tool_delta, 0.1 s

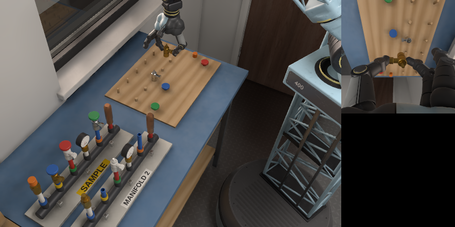R 14 958 1198, -4 100 3, -87 -5 49, 39, tips 0 -32 175, 30 94 177, 0 30 178, -30 103 173. Base. Camera 1154, 2 75 66, 100 -2 0

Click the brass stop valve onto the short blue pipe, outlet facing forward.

R551490489501500500485t500529488i500500500m500455479r500504497
